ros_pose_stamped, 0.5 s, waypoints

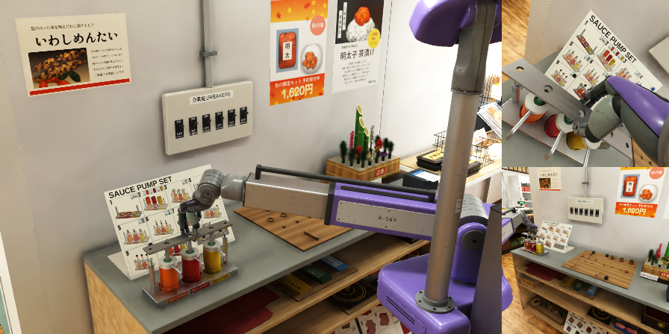R 544 609 180, -1 1 -100, 96 27 0, 34, tips 15 21 122, 24 70 123, 6 70 123, -8 29 65, -16 31 57. Base. Camera -790 948 925, 86 -35 -36, -38 -92 0
pose: {position: {x: 0.5435, y: 0.6089, z: 0.1798}, orientation: {x: -0.603, y: -0.798, z: -0.003, w: 0.006}}
gripper: {position: 0.0342}
thumb: {thumb_x: 0.0153, thumb_y: 0.0205, thumb_z: 0.1220}
index: {index_x: 0.0239, index_y: 0.0696, index_z: 0.1230}
middle: {middle_x: 0.0061, middle_y: 0.0698, middle_z: 0.1226}
ring: {ring_x: -0.0076, ring_y: 0.0288, ring_z: 0.0646}
little: {little_x: -0.0163, little_y: 0.0308, little_z: 0.0566}
base: {forward: 0.0000, left: 0.0000, turn_left: 0.000}

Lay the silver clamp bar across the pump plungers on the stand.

pose: {position: {x: 0.5438, y: 0.6103, z: 0.1688}, orientation: {x: -0.603, y: -0.798, z: -0.003, w: 0.006}}
gripper: {position: 0.0195}
thumb: {thumb_x: 0.0185, thumb_y: 0.0493, thumb_z: 0.1120}
index: {index_x: 0.0219, index_y: 0.0529, index_z: 0.1191}
middle: {middle_x: 0.0055, middle_y: 0.0562, middle_z: 0.1177}
ring: {ring_x: -0.0080, ring_y: 0.0287, ring_z: 0.0633}
little: {little_x: -0.0160, little_y: 0.0303, little_z: 0.0585}
